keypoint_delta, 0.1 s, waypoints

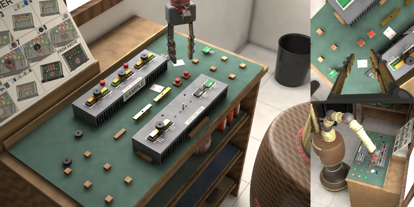R 76 813 1156, 4 98 -17, -97 0 -25, 48. Base. Camera 890, -1 67 74, 100 2 0

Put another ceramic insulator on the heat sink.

R500510500500500503500500502
